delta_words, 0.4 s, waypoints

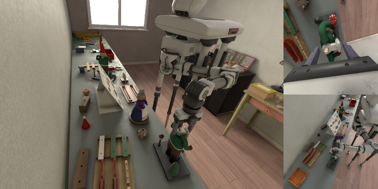R 236 485 457, -2 100 -1, 96 2 28, 73. Base. Camera 716, 5 55 83, 100 -9 0

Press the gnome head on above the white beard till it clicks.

R left 4 up 44 B500500500
